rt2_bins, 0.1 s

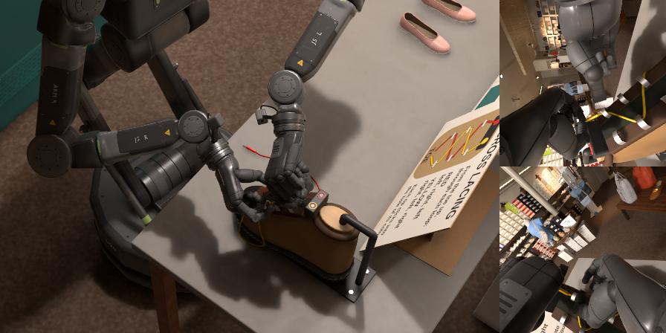R 522 -157 181, 82 53 -22, 50 -85 -17, 6, tips 18 32 106, 18 62 108, 6 43 74, -10 40 66, -22 40 59. L 568 -132 209, 81 2 -59, -7 99 -7, 0, tips 17 -39 106, 19 -51 108, 7 -45 64, -10 -43 57, -22 -42 51. Base. Camera 1059 -810 1591, -38 40 -84, 69 72 3

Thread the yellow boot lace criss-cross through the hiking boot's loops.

0 128 127 128 129 127 131 239 128 128 128 128 128 128 128 128 128 128 128 128 128 128 128 128 128 129 128 132 128 254 128 128 128 128 128 128 128 128 128 128 128 128 128 128 128 128 128 128
